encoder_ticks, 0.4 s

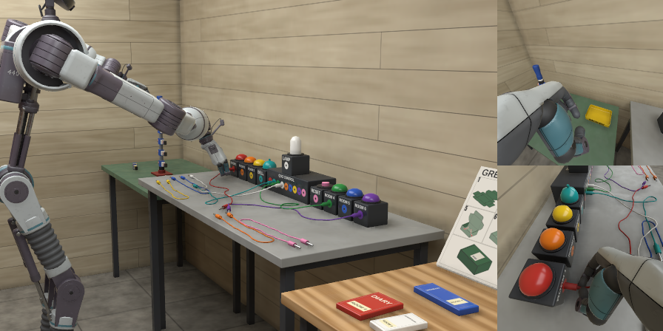R joints 74 -4 -78 53 35 -84 168, 830 161 22, 47 35 -81, -10 -89 -44, 0, tips 22 48 131, 28 66 134, 9 55 85. L joints 30 104 -35 121 50 -35 102, 585 526 302, 31 -35 -88, -76 -65 0, 10, tips 25 -36 133, 26 -80 136, 8 -54 93. Torso joints 539. Base. Camera -348 -2400 553, 44 88 -17, 89 -45 -1
2888,2008,1157,2646,2441,1087,3957,0,22,48,131,28,66,134,9,55,85,2388,3231,1653,3427,2622,1645,3214,10,25,-36,133,26,-80,136,8,-54,93,539,0,0,2048

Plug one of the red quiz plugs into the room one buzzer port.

2888,2009,1158,2648,2441,1085,3957,12,24,36,133,25,80,135,9,55,93,2388,3232,1652,3427,2622,1646,3214,10,24,-36,133,25,-80,136,8,-54,93,539,0,0,2048
